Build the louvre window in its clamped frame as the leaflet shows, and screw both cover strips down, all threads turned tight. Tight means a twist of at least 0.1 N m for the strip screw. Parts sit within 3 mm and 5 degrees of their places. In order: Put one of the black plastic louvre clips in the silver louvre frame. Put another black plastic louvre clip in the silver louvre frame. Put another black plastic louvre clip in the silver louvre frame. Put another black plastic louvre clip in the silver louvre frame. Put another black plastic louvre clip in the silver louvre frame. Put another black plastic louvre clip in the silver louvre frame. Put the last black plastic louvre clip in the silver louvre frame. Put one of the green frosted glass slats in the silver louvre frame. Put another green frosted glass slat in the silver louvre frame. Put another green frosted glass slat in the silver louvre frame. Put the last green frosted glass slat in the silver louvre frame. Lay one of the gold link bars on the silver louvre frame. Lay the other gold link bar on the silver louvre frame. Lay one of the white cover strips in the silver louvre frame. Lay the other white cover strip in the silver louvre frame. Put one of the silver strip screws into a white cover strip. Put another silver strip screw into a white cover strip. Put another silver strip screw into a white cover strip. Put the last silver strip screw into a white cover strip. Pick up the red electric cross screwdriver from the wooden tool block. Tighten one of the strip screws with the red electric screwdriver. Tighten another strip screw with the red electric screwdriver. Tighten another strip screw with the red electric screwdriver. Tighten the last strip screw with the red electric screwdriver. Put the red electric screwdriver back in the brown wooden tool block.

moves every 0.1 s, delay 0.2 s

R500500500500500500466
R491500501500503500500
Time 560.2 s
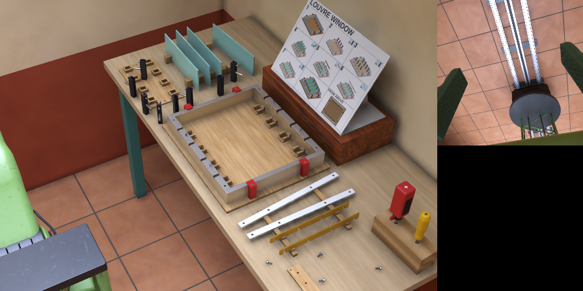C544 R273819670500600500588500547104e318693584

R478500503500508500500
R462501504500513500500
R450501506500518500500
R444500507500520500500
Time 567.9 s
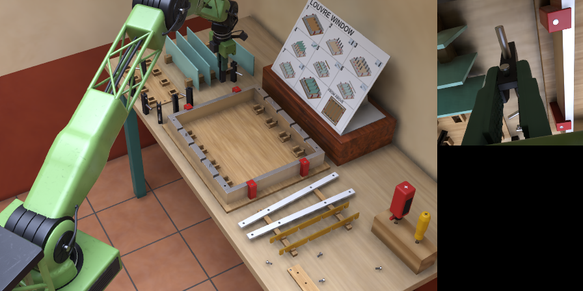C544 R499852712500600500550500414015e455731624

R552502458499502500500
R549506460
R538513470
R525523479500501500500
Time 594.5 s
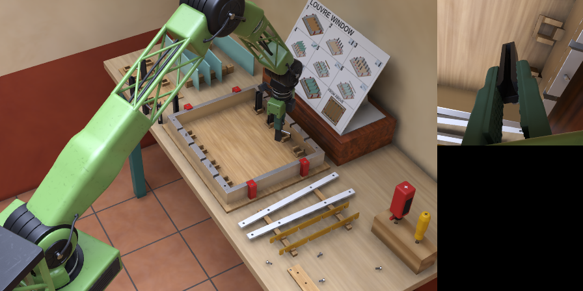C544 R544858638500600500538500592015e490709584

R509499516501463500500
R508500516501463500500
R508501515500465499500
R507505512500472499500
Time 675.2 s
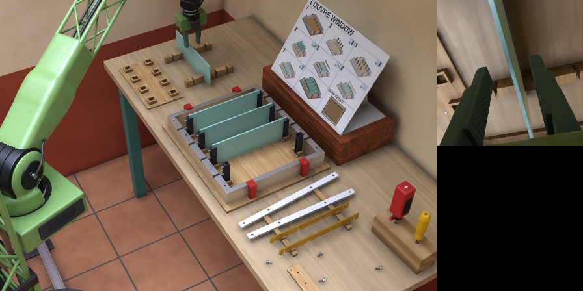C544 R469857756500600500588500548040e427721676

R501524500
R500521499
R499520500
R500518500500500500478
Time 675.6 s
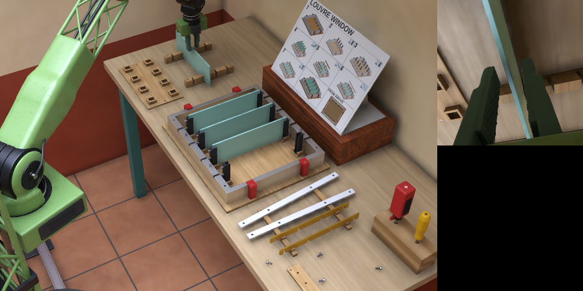C544 R469864756500600500588500548022e428727678

R500511500
hold
hold
R500499500
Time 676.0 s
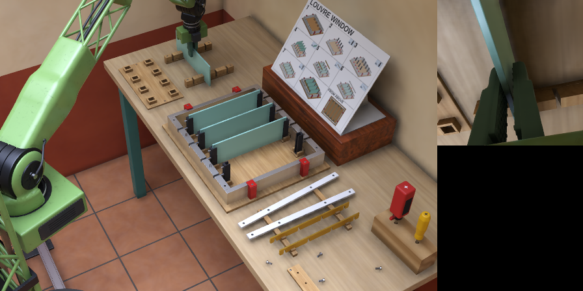C544 R469870756500600500588500548005e429730680

R500490500
R500481500
R500483500
R500492500
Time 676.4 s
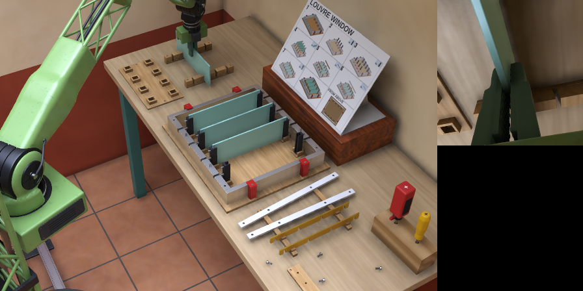C544 R469868756500600500588500548005e428728679

hold
R500498500
R500496500
R500484500
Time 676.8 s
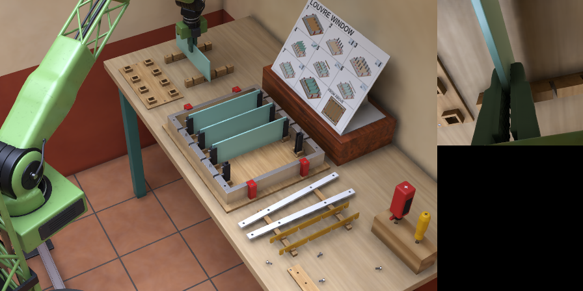C544 R469865756500600500588500548005e428727678

R501467499
R503452496500501500500
R507447490500504500500
R517460472500511500500
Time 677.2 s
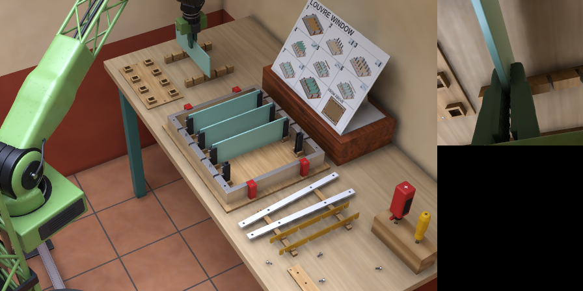C544 R469855756500600500588500548005e427718674

R528478454500517500500
R534492445500520501500
R534496443499521500500
R534499443499521500500
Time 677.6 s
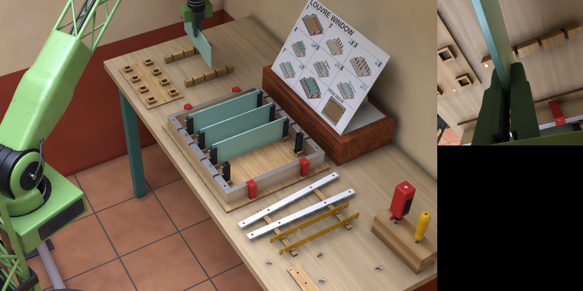C544 R478841741500600501595500530005e432705662

R534499444500521500500
R534499445500520500500
R532498448499519500500
R525499459499515500500
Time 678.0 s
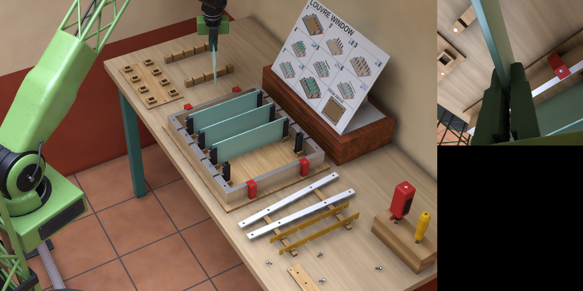C544 R493841716500600501600500497005e443697648

R517499472500510500500
R508499486500505500500
hold
hold
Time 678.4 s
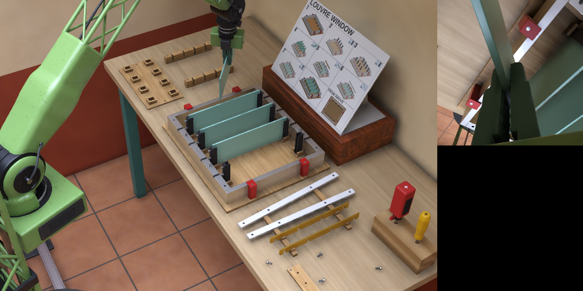C544 R503841700500600500597500477005e448695640

hold
hold
B501503495
B503510486
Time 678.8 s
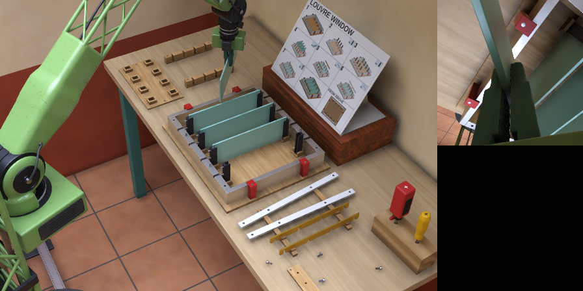C544 R503841700500600500597500477005e448695640

B506519475
R500499500 B509527465
B510535456
B510542449
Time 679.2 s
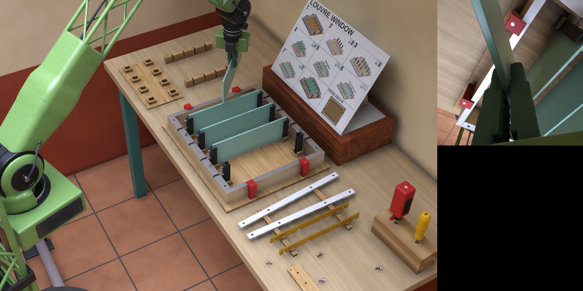C544 R509841696500600500596500472005e452695640

B510548442
B509554436
B507559430
B505562427
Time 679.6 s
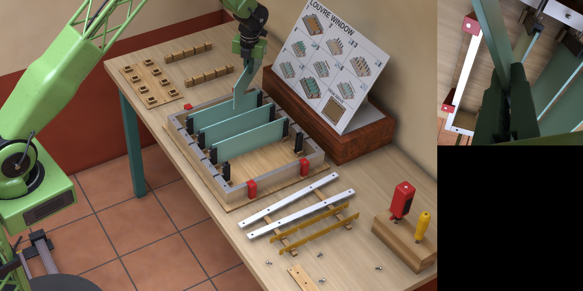C544 R524841684500600500590500457005e458695637

B501564425
B497565425
B494564426
B490561428
